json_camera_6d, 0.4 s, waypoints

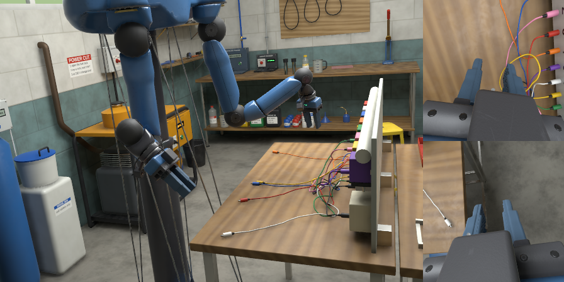R -67 131 1162, 71 70 -4, -33 28 -90, 28. L 441 -71 1829, 29 85 43, 70 12 -71, 34. Base. Camera 681, -10 -96 -27
{"right": {"position": [-0.067, 0.131, 1.162], "rotation": [0.620, -0.655, -0.432, -0.328, 0.284, -0.901], "gripper": 0.028}, "left": {"position": [0.441, -0.071, 1.829], "rotation": [0.653, -0.509, 0.561, 0.699, 0.119, -0.706], "gripper": 0.034}, "base": [0.000, 0.000, 0.000]}

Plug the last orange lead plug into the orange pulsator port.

{"right": {"position": [-0.067, 0.131, 1.162], "rotation": [0.620, -0.655, -0.432, -0.329, 0.284, -0.901], "gripper": 0.028}, "left": {"position": [0.409, -0.060, 1.940], "rotation": [0.211, -0.536, 0.817, 0.963, -0.030, -0.269], "gripper": 0.034}, "base": [0.000, 0.000, 0.000]}
